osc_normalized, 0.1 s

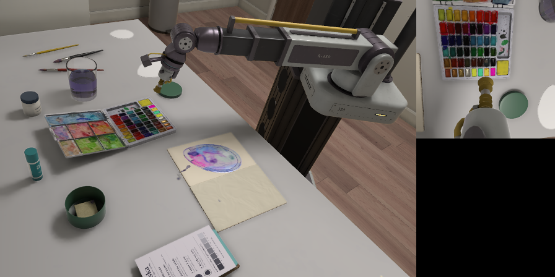R 191 -680 950, 10 -31 -95, -66 -73 17, 40. Camera 1047 -648 1583, -72 14 -68, 2 98 18

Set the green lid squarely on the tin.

[-0.143, 0.042, -0.004, 0.019, 0.023, -0.006, -1.00]
